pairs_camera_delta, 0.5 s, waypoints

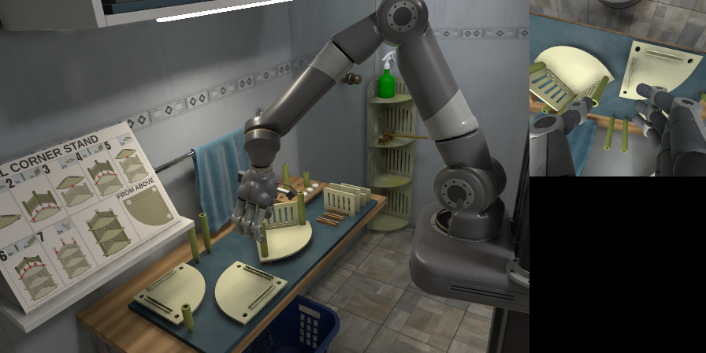R -18 129 1184, -4 81 58, -48 49 -72, 70, tips 0 -55 176, 30 39 178, 0 39 178, -30 39 178. Base. Camera 802, -9 -90 -42

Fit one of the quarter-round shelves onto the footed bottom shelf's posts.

position x=+2 y=+21 z=-52 rotation rx=+0.6 ry=-20.9 rz=-14.9 grip=-31 thumb thumb_x=+0 thumb_y=+21 thumb_z=+0 index index_x=+0 index_y=-10 index_z=+0 middle middle_x=+0 middle_y=-10 middle_z=+0 ring ring_x=+0 ring_y=-11 ring_z=-1 | base forward=+0 left=+0 turn_left=+0.0
